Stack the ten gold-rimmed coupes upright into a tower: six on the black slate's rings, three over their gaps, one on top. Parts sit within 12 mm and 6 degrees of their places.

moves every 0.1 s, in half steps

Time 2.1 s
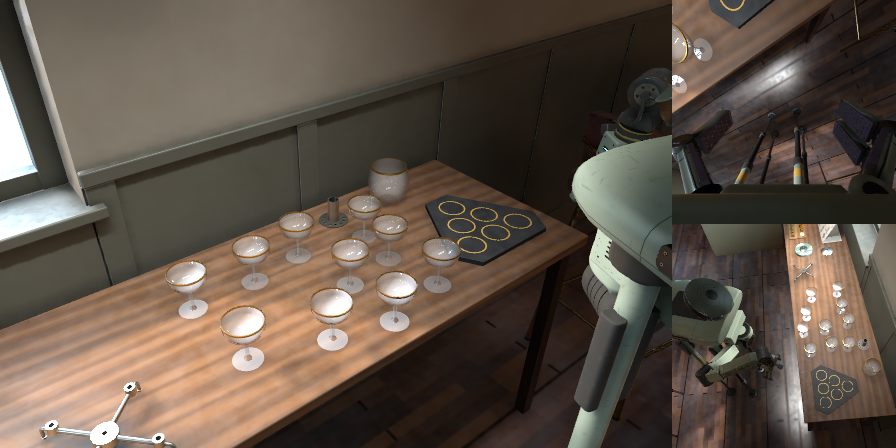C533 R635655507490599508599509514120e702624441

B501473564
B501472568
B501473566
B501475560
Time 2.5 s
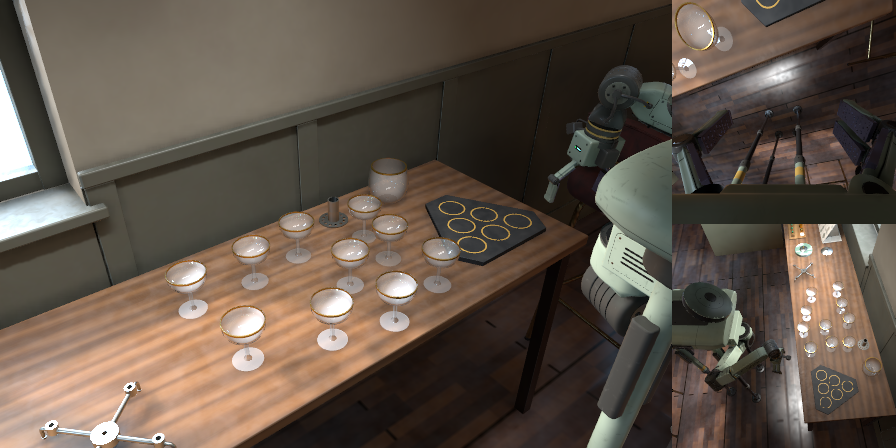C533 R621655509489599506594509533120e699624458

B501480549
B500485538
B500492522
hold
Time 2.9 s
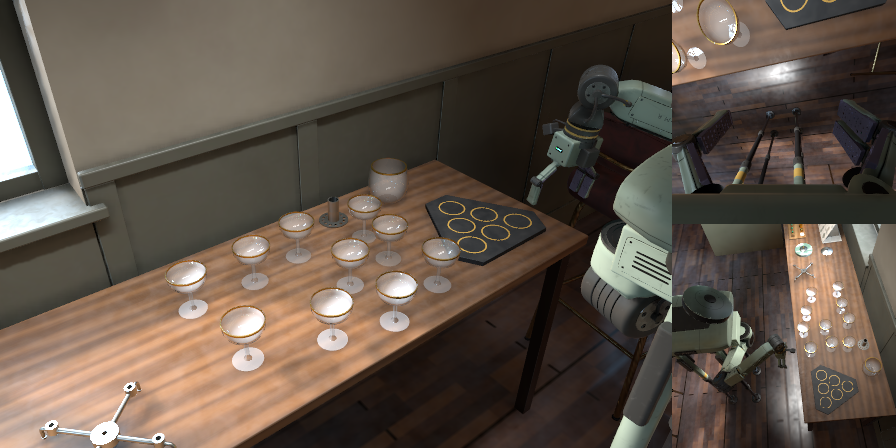C533 R613655509488599504590509543120e695624467

hold
hold
hold
hold
E495501
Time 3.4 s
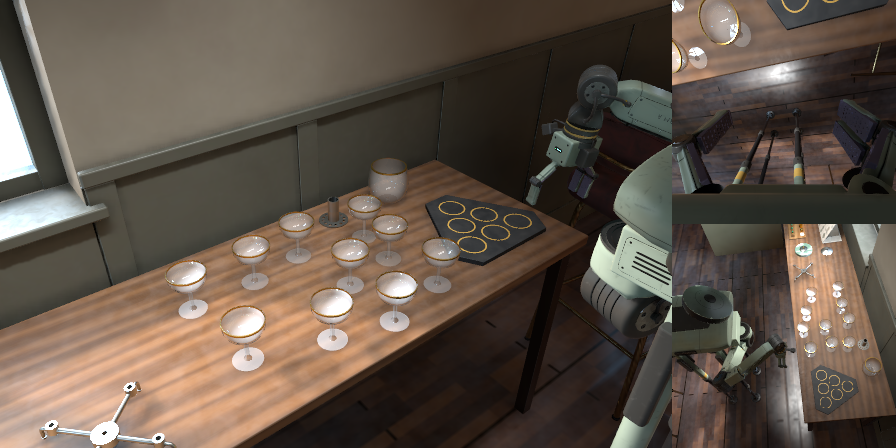C533 R612655509488599504590509544120e695624467

E473507
E441514
E410522
E391527
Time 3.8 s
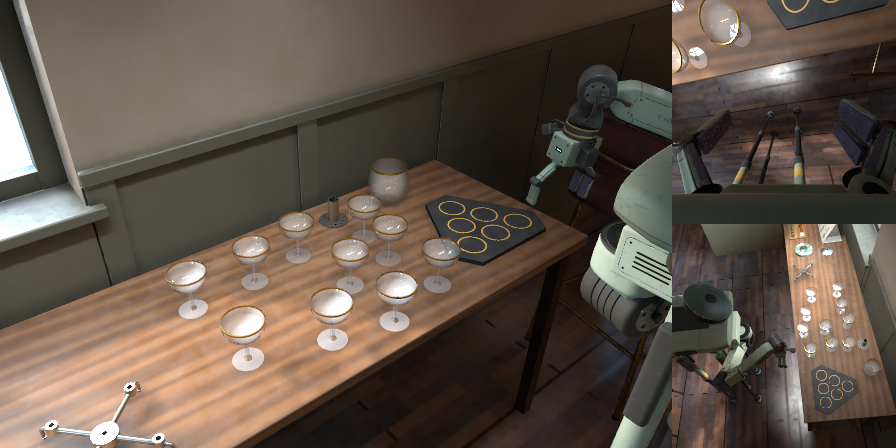C533 R612655509488599504590509544120e695624467

E391527
E412521
E446513
hold
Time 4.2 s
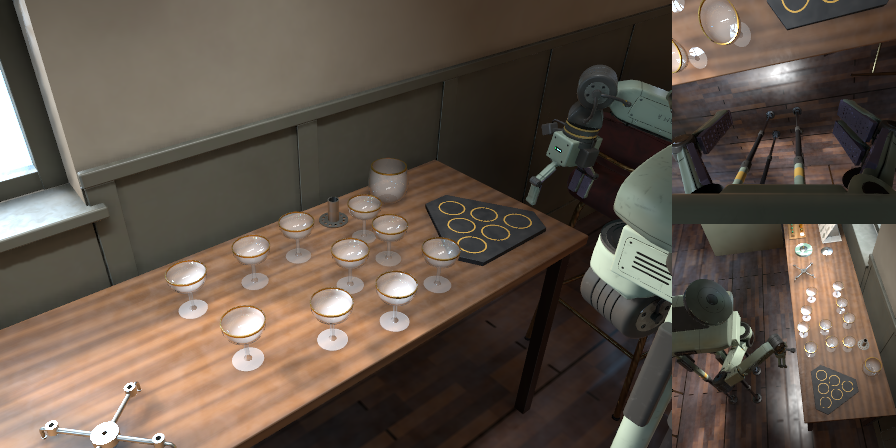C533 R612655509488599504590509544120e695624467

hold
hold
hold
hold
hold
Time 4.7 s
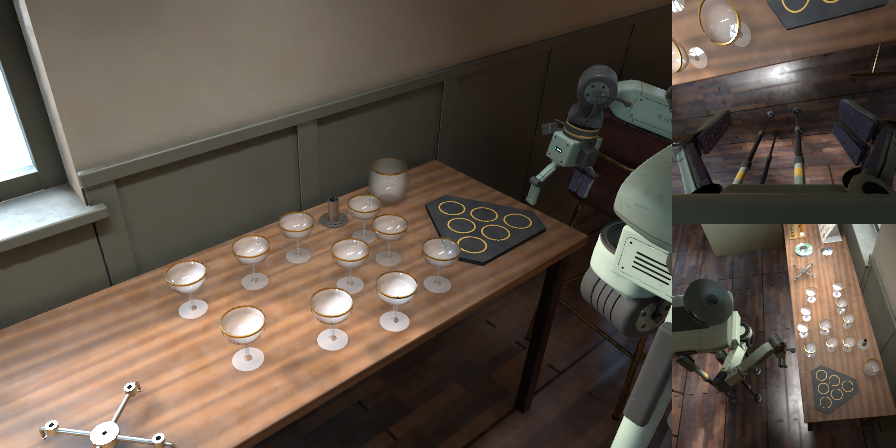C533 R612655509488599504590509544120e695624467

R490508508502498501500
R476518520504498500500
R458530534506496501500
R445538539508496501494
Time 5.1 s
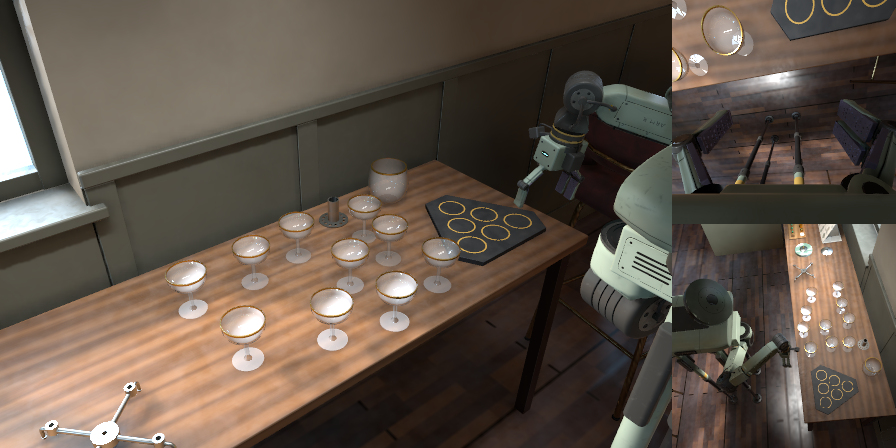C533 R607659513488599507589508546120e693624472

R432544533512494503500
R424546523514494504500
R415548512515494505500
R408552505517494506500e455498556
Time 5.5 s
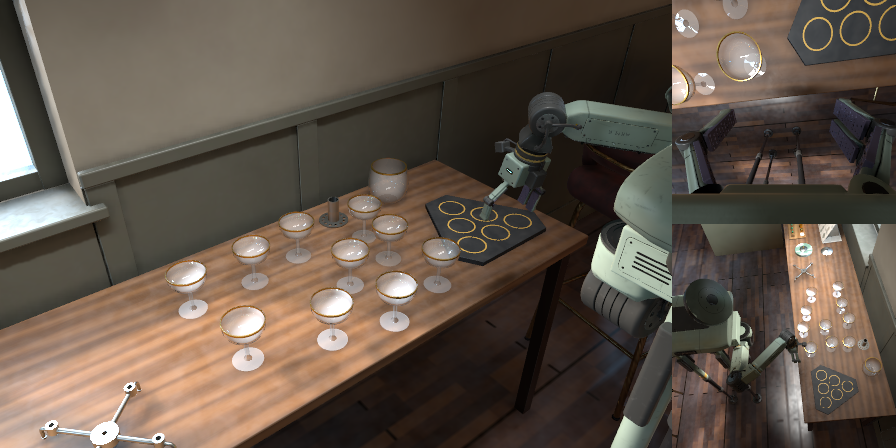C533 R588671519485598516586505550114e685623483

R405552506517494506500e447522573
R406552510517494506500e440528576
R409552516515496505500
R416548521515498507500
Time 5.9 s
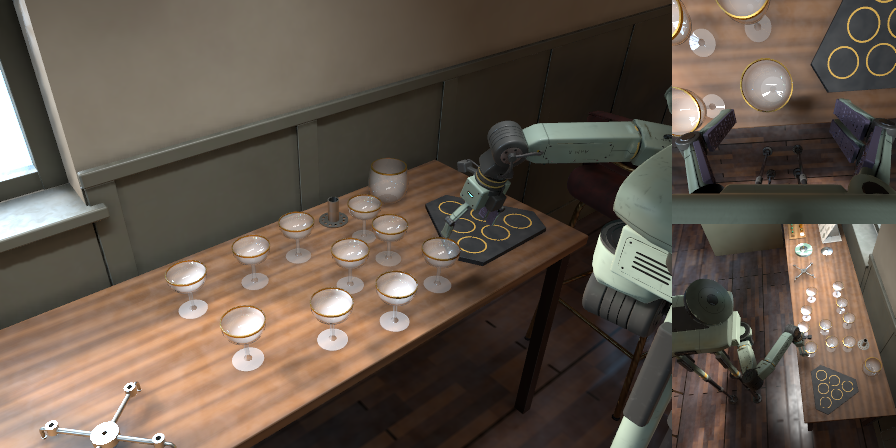C533 R571681521482595525584501554114e672626498

R430538519513500506500
R445530515509500504500
R462520511507500503500
R477512507
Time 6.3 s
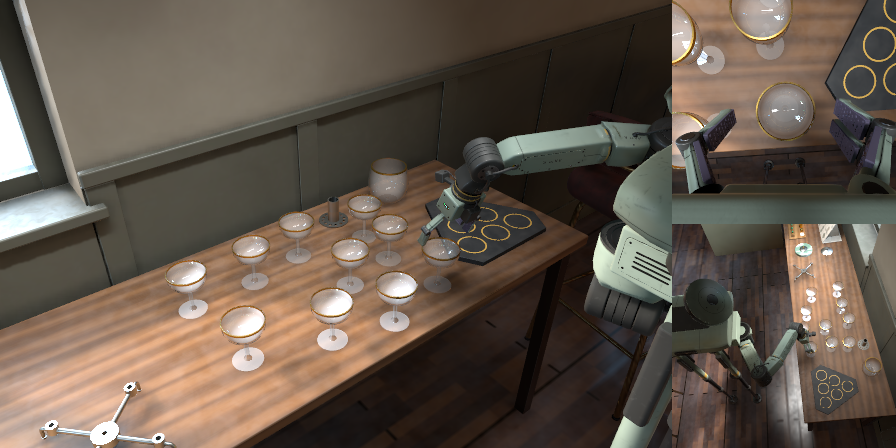C533 R558688524480593532584500554114e661626505

R489506504504500502500
hold
hold
hold
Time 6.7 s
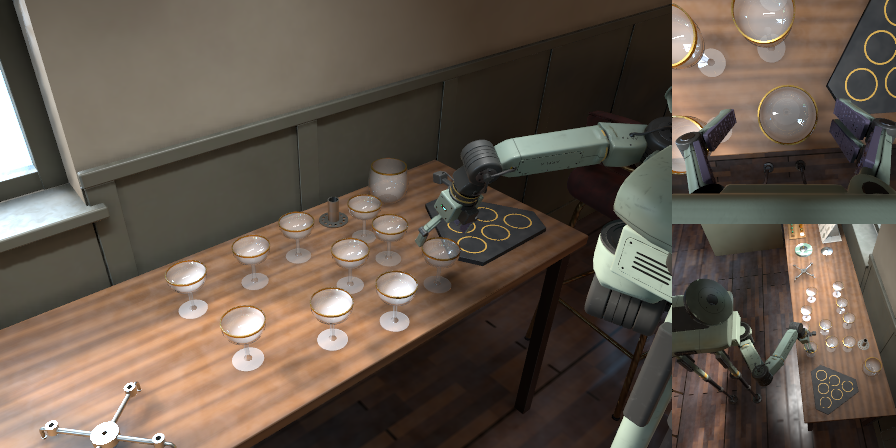C533 R557689525479592533584500554114e660626506

R504510502
R505524504
R505538504
R503544503
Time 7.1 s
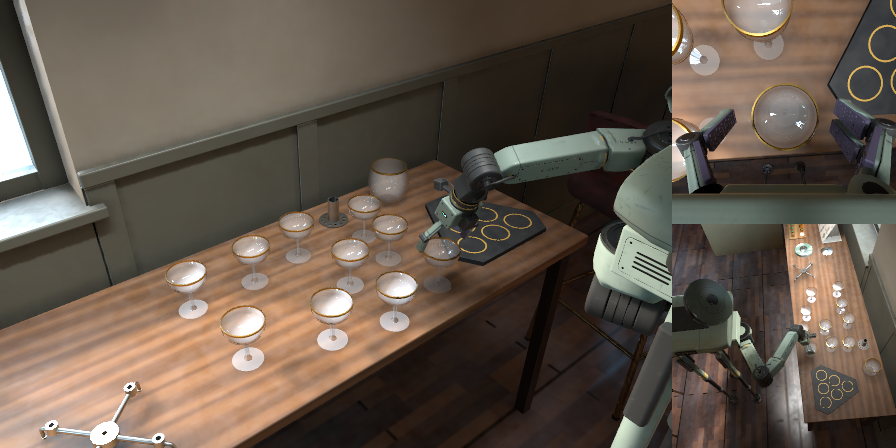C533 R558693525479592533584500554114e661628507

R504544502
R502540501500500500490
R500528500
R500516500
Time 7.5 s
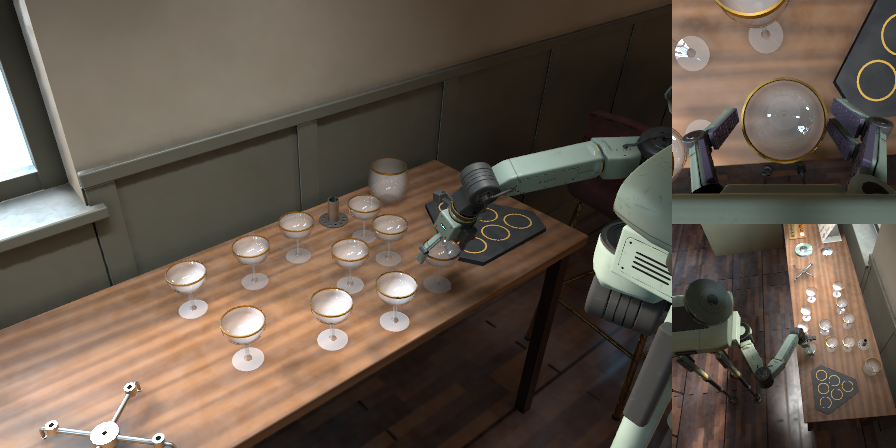C533 R558702526479592533584500554105e660632508

hold
R500502500
R500500500500500500480
hold
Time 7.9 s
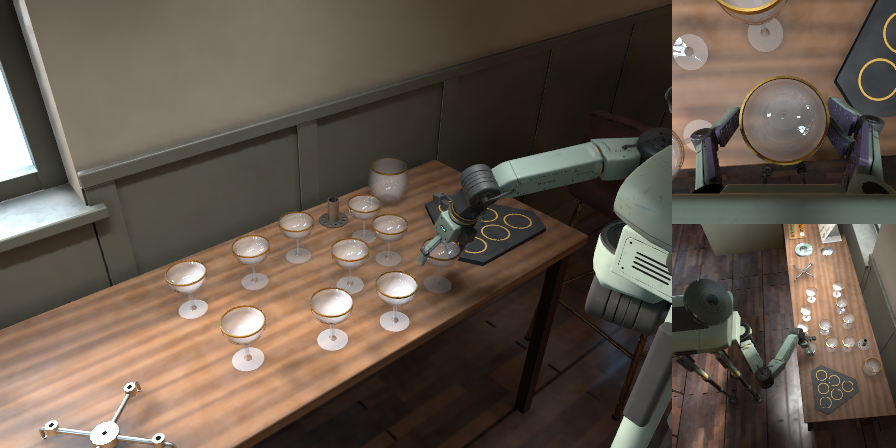C533 R558703525479592533584500554098e660632508

hold
hold
hold
hold
R500500500500500500492
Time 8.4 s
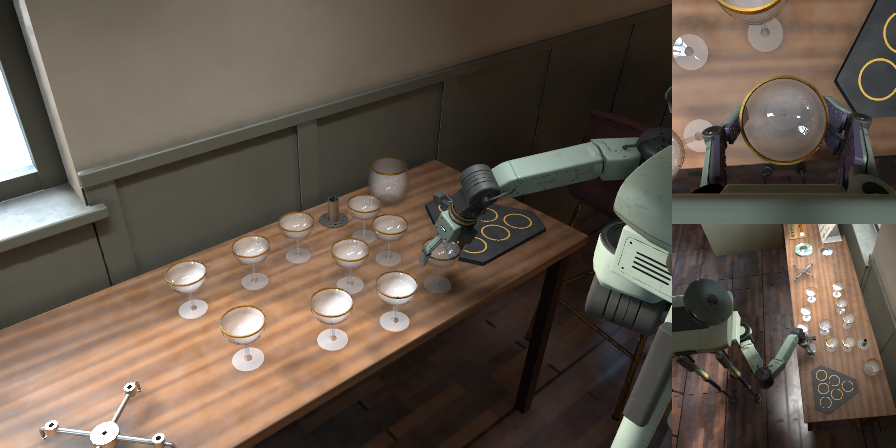C533 R558703525479592532584500554089e660632508

hold
hold
hold
hold
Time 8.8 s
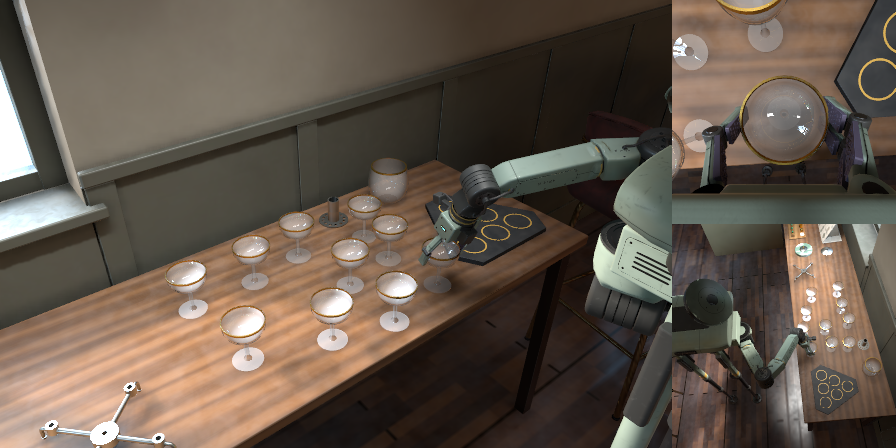C533 R558703525479592533584500554088e660632508

R500484500500500500504
R501464503
R506440507500502500500
R509424515500504500500
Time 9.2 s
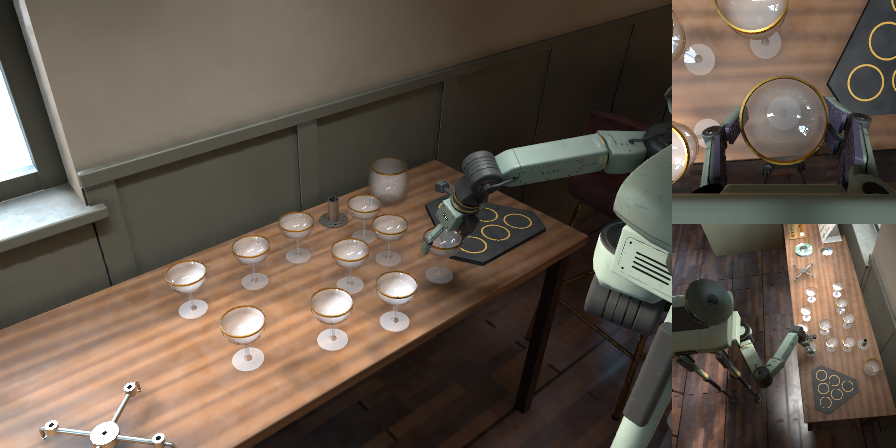C533 R559695526480592533584500554089e661629507

R519420531500508500500
R531432549500512500500
R542454572500518500500
R553476587500522500500
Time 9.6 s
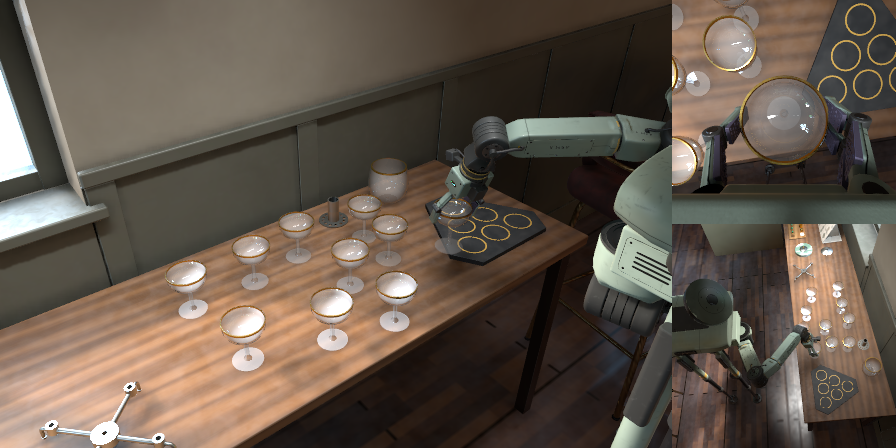C533 R565681536483592534589500546089e665624502

R557496593500522500500
R558510594502520501500
R560516595503520499500
R560518595501520498500
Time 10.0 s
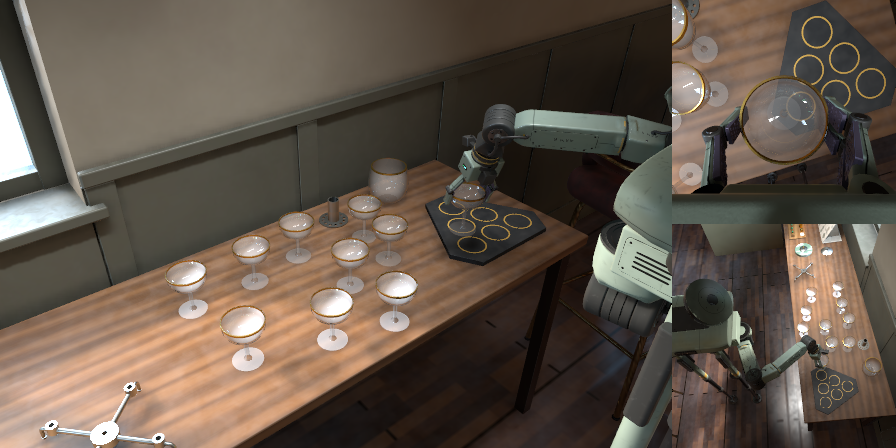C533 R579683560489593536596500530089e669627501

R557518593500518500500
R555518593502516501500
R558518596503516499500
R555518593503514499500
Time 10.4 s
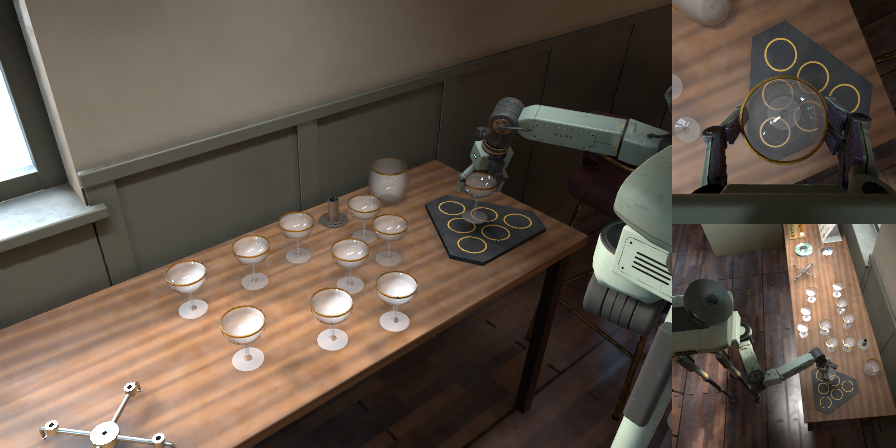C533 R592687580493593537598500518089e669631503

R552518589503512499500
R548516583502512501500
R541514571502510501500
R530510555503506499500
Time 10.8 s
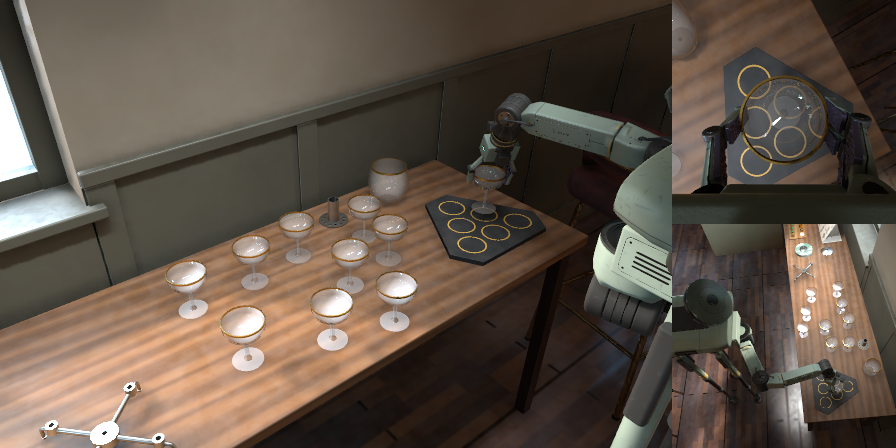C533 R601690595495593537599501511089e665636506

R520506538503504499500
R512504523
R504502511500502500500
hold
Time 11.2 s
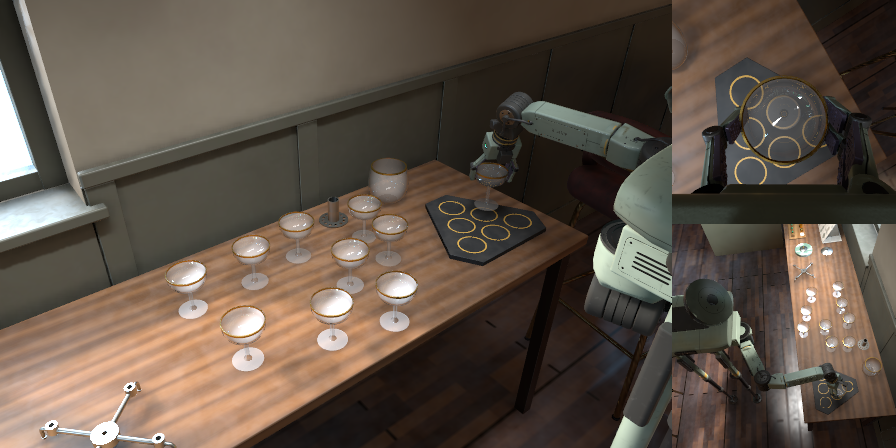C533 R604691601497592538600500508089e663637508

hold
hold
R498512499
R497524501
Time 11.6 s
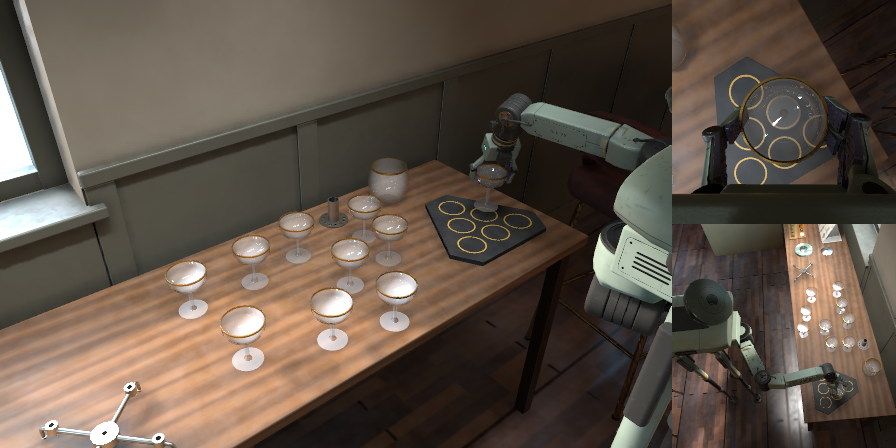C533 R604693601497592538600500508089e663638508

R497532501
R498532499
R501524498
R502514501
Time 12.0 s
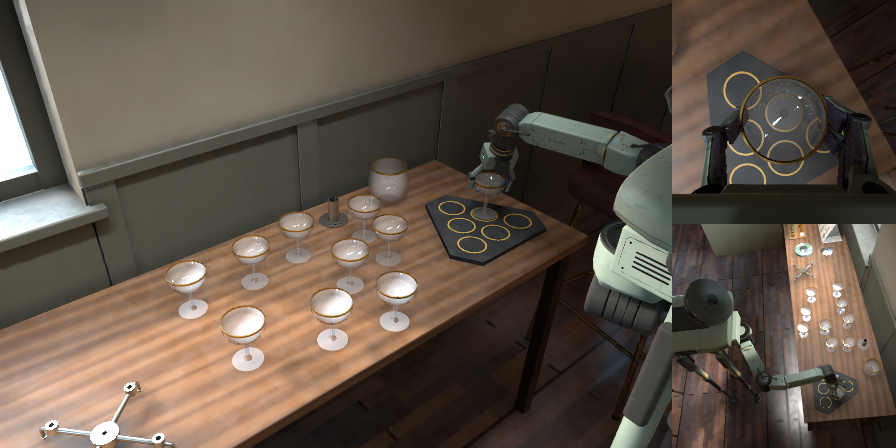C533 R604699601497592538600500508089e664641509

R500506500
hold
hold
R500502500
hold
hold
R500502500500500500514
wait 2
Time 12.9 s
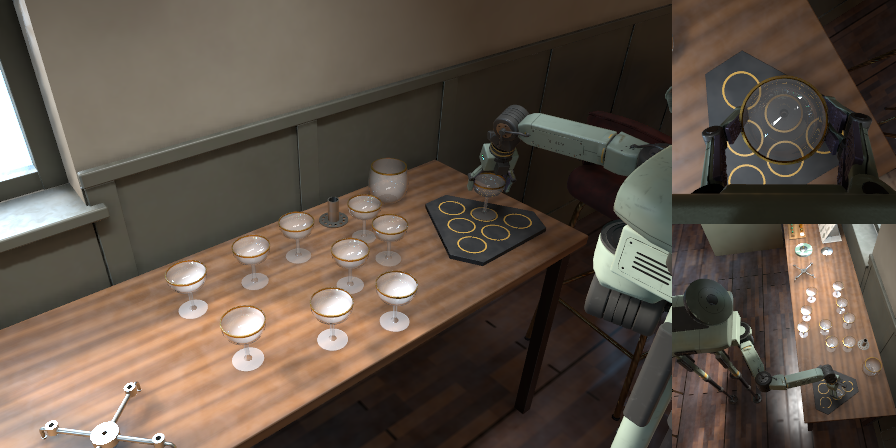C533 R604699601497592538600500508089e664641509

hold
hold
hold
hold
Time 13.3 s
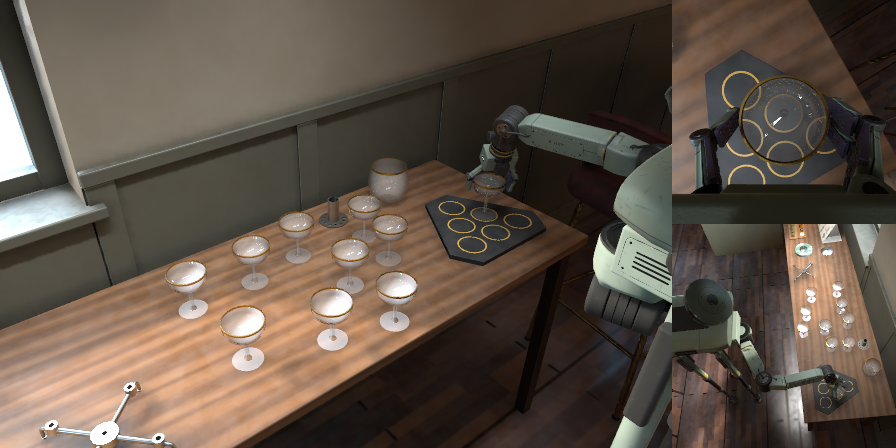C533 R604699601497592538600500508103e664641509

hold
hold
hold
R500484500
R500466500
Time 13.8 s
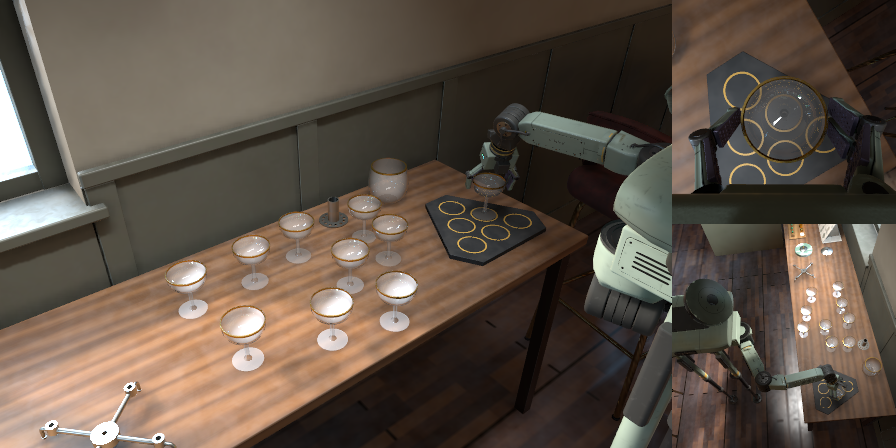C533 R604697601497592538600500508103e664641509

R498442499
R492426499500498500511
R476426496500496500500
R456434491502492501500
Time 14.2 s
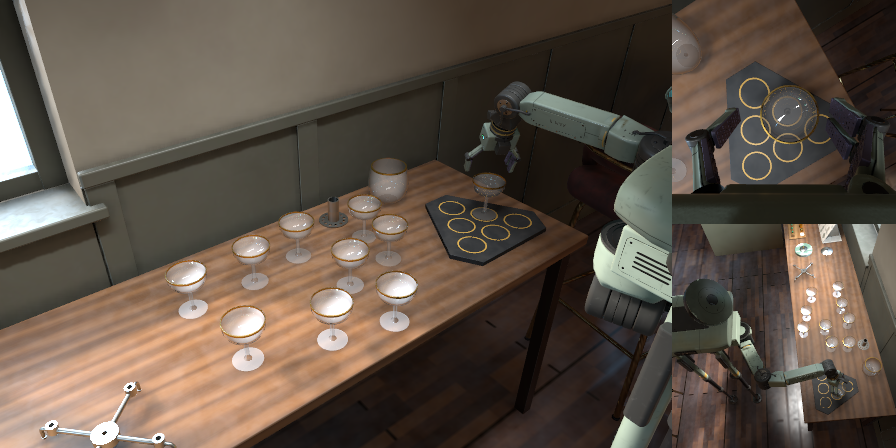C533 R601684601496592538600500510106e662634508

R430450486502488501500
R410466481502484501500
R398478478503482499500
R396484477503482499500
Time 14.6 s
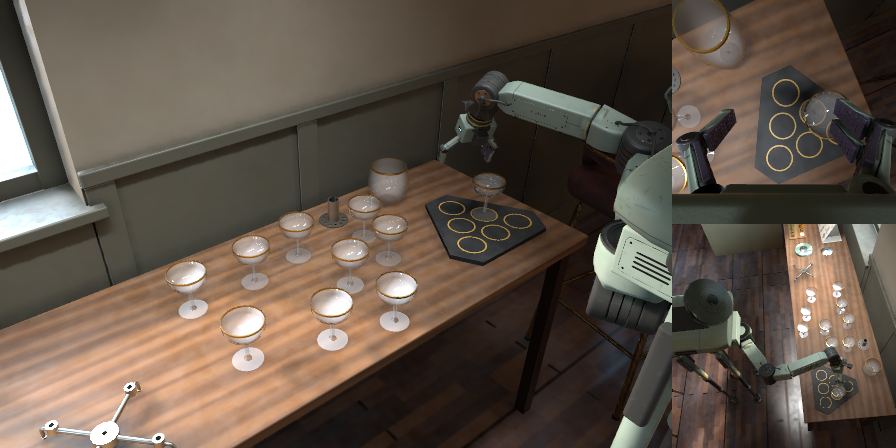C533 R583676597492592539598500521114e653630511

R397488476502482501500
R395492475502482501500
R393496474504482502500
R391500473504482502500
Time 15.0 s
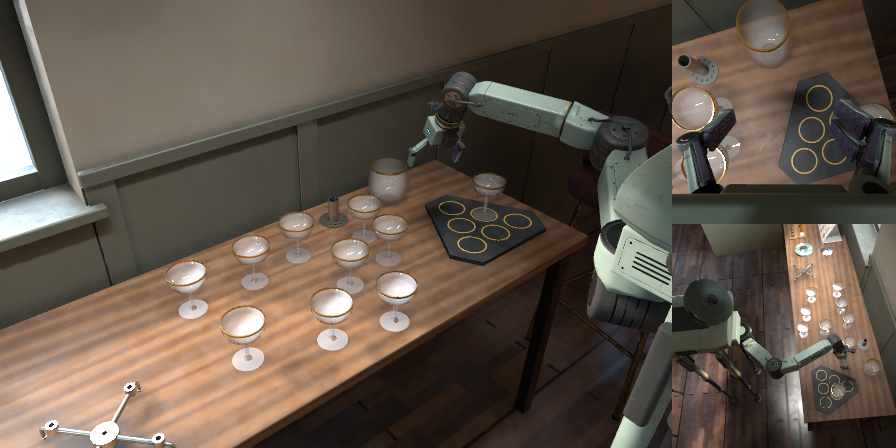C533 R560674591487591539594499534114e642629515

R391504473501482503500
R396510473501482503500
R397518471504482502500
R400528473504484502500
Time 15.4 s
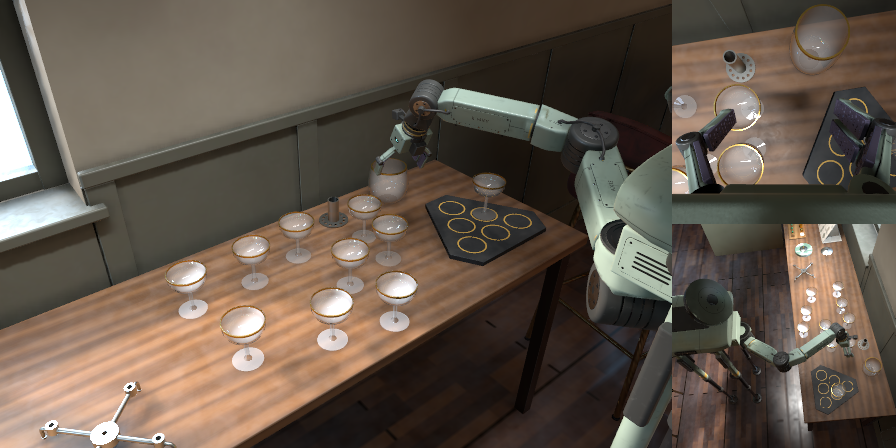C533 R538676585480590539589500546114e628630518

R407538473504484502500
R416544477501486503500
R434542481501490503500
R451534487502492501500
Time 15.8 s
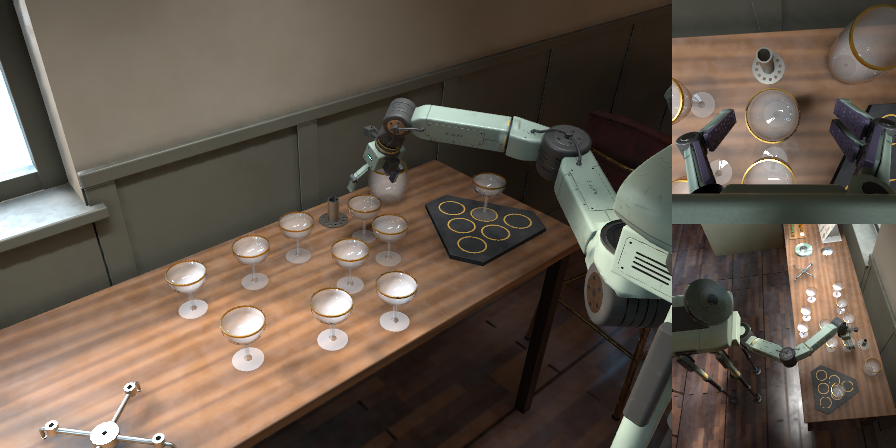C533 R518686580476590537584500555114e616635520

R467522490502494501500
R481514494
R491508496
hold
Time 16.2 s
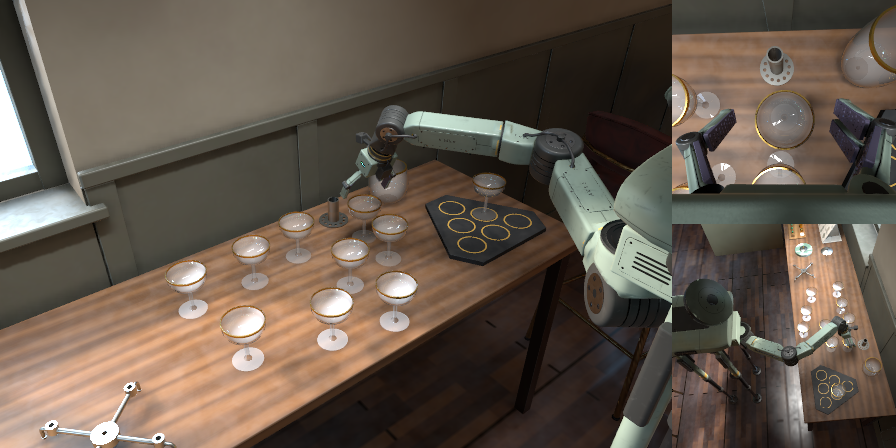C533 R514688579475589537582500557114e613637520

hold
hold
R502512501
R503524499
R503540499
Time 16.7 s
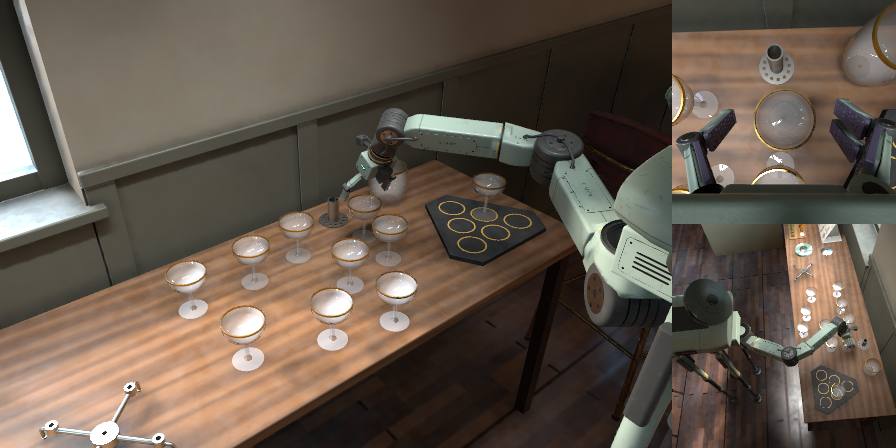C533 R515691579475589537582500557114e613638520

R503546499
R500546500500498500500
R500540500500498500490
R498526499
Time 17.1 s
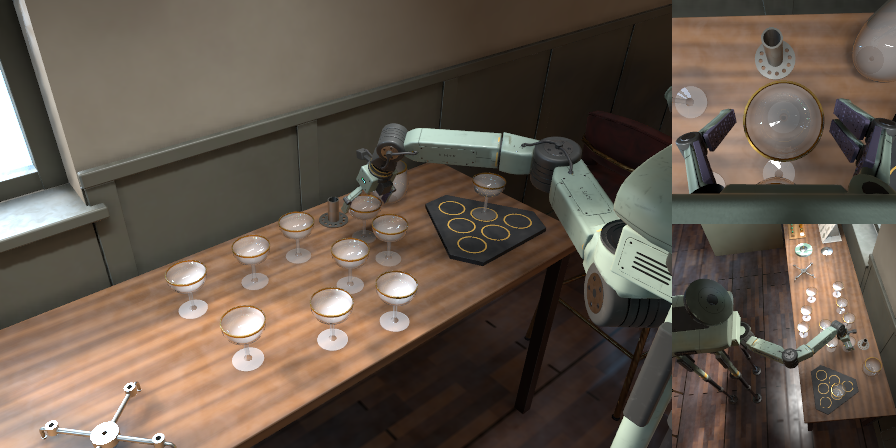C533 R515700579474589537582500557113e614643521

R501516498
R500508500
hold
R500500500
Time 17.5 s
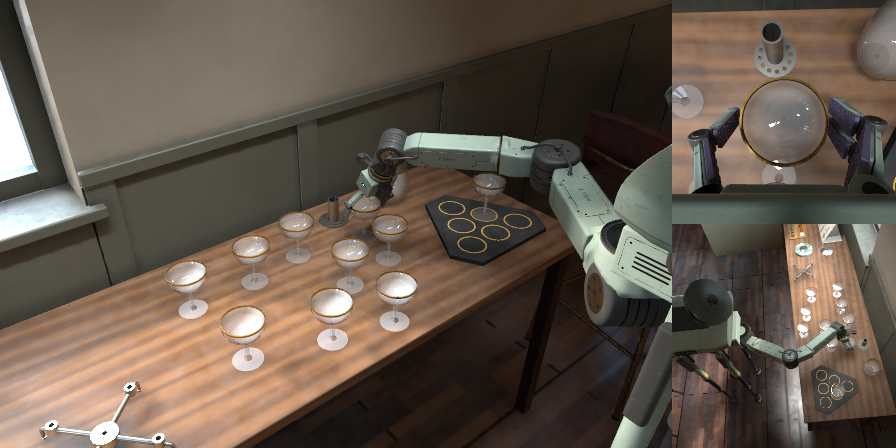C533 R515703579474589537582500557104e614644521

R500500500500500500480
hold
R500500500
hold
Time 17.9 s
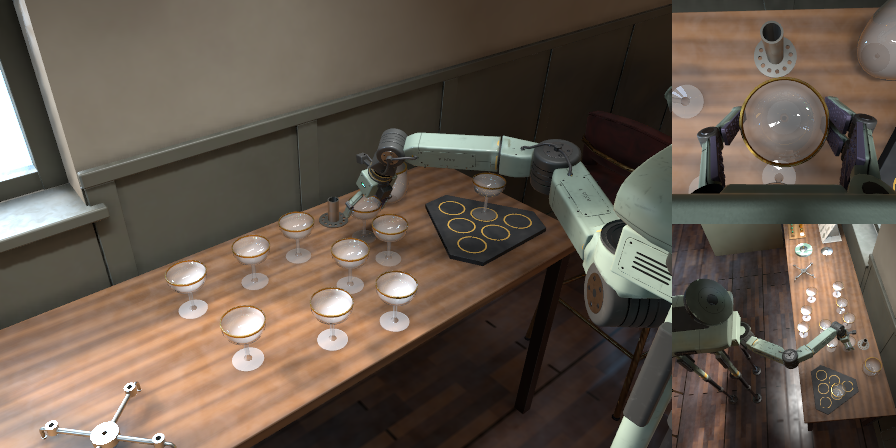C533 R515703579474589537582500557090e614644521

hold
hold
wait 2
R500500500500500500492
hold
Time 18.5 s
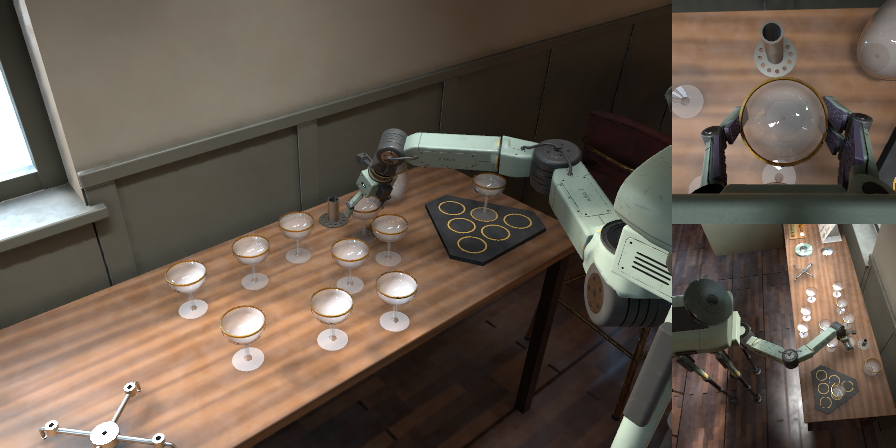C533 R515703579474589537582500557089e614644521

hold
hold
hold
R500484500
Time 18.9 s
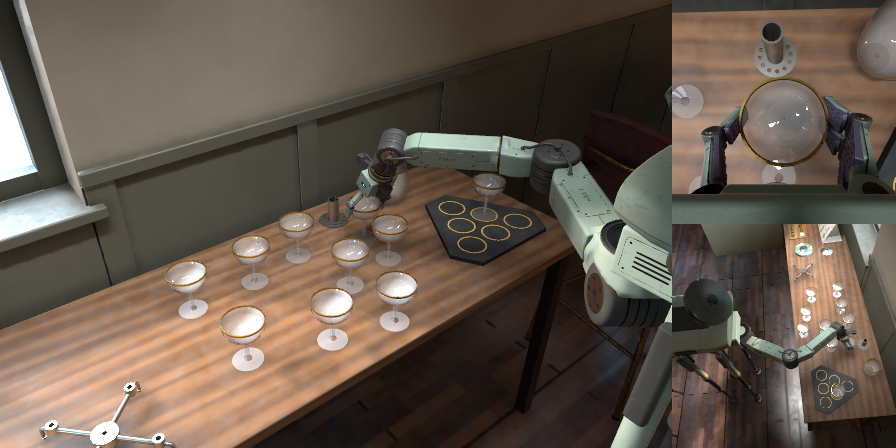C533 R515702579474589537582500557089e614644521

R502466501
R507440503
R515422507
R532416517
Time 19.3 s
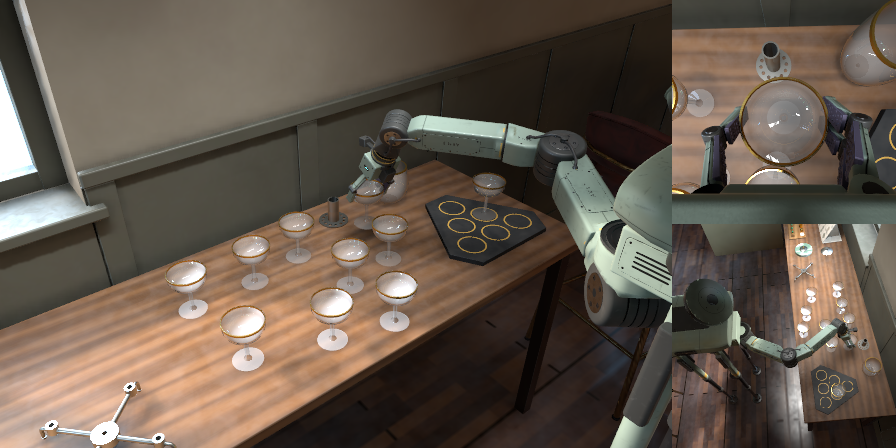C533 R517689580474589537582500557089e615638520

R552422526
R574436535
R584456542
R591482545500498500500
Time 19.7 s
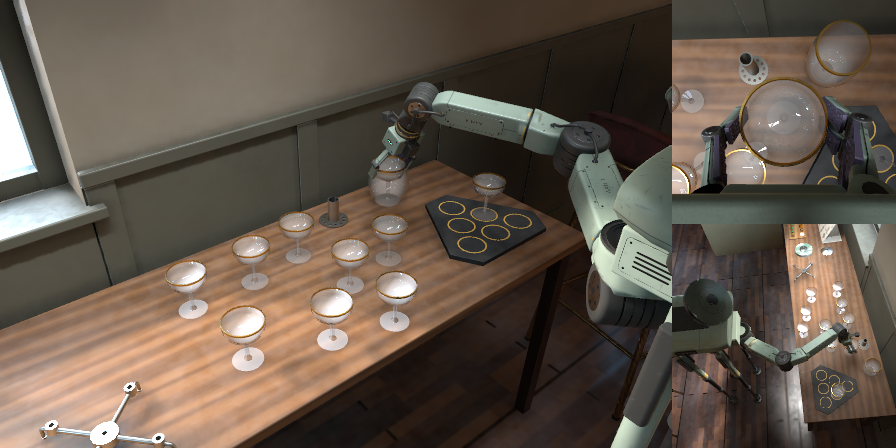C533 R533677588474589537582500557089e625633519

R595504547e563520497
R597518548e561526497
R595524547
R597524548
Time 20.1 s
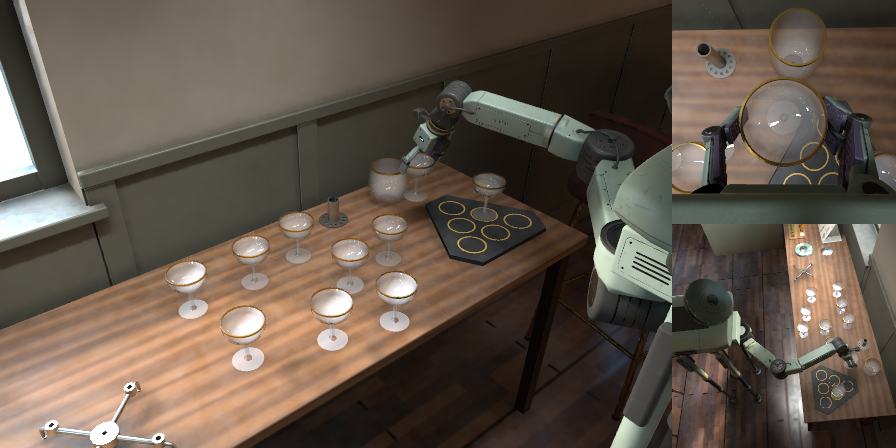C533 R552680597474589537581500558089e638637518

R596524545500498500500
R590522543
R586522543
R570518534
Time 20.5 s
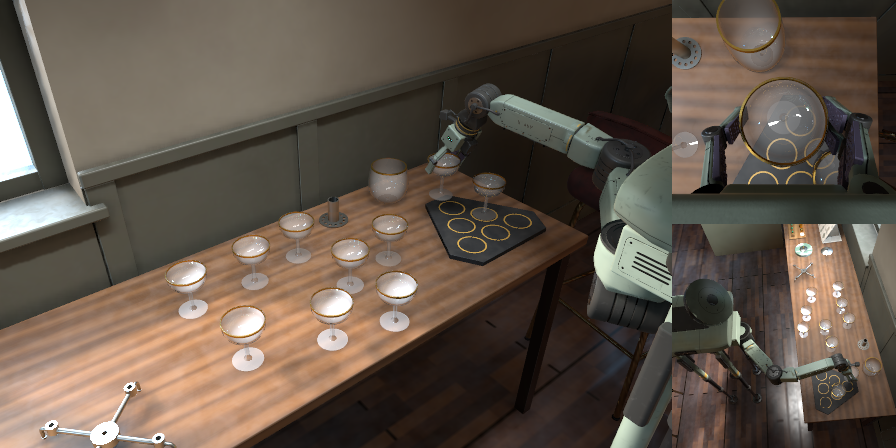C533 R573686608473589537581500559089e647642517

R556516527500498500500
R536508518
R524504511501500498500
R512502503
